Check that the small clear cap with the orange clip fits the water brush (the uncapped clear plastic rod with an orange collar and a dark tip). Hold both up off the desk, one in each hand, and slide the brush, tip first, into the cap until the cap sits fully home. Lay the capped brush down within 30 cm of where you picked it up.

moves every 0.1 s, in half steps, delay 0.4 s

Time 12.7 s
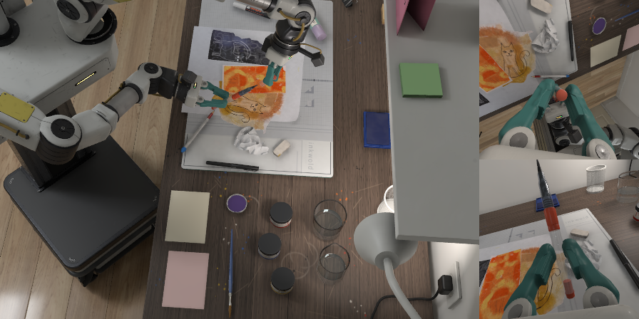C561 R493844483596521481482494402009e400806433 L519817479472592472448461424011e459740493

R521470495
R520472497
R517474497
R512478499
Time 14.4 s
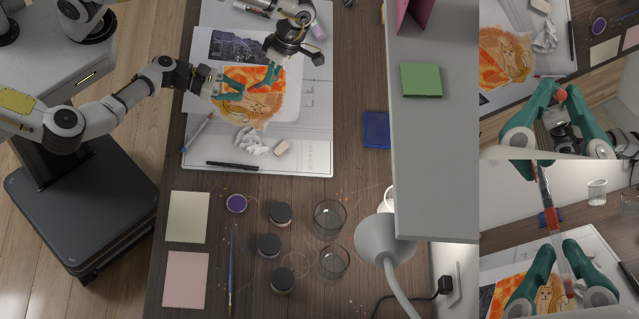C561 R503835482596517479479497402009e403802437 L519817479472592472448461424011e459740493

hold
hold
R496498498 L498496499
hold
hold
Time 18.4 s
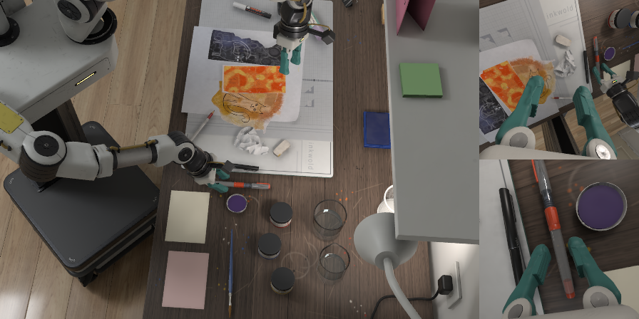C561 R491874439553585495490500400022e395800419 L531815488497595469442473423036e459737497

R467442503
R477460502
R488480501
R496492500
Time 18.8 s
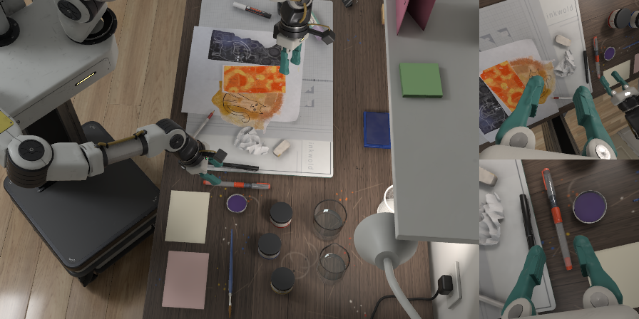C561 R486860440553585495490500400040e390791411 L531815488497595469442473423036e459738497

R497496501
hold
hold
hold
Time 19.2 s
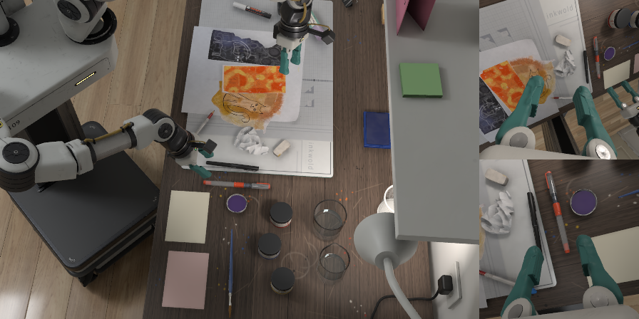C561 R481851440553585495490500400040e387786407 L531815488497595469442473423036e459738497

hold
hold
hold
hold
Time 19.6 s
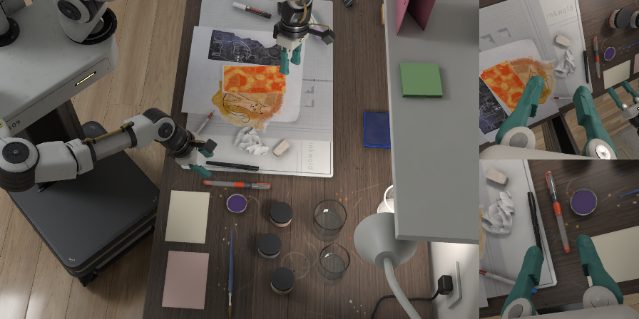C561 R481851440553585495490500400040e387786407 L531815488497595469442473423036e459738497

hold
hold
hold
hold
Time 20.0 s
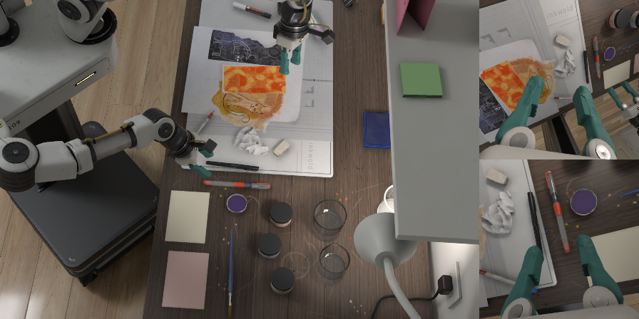C561 R481851440552585495490500400040e387786407 L531815488497595469442473423036e459738497

hold
hold
hold
hold
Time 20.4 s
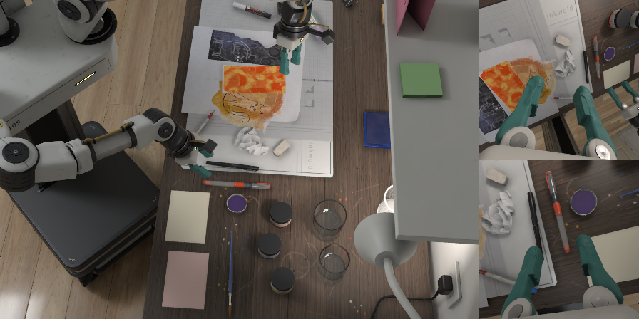C561 R481851440552585495490500400040e387786407 L531815488497595469442473423036e459738497

done
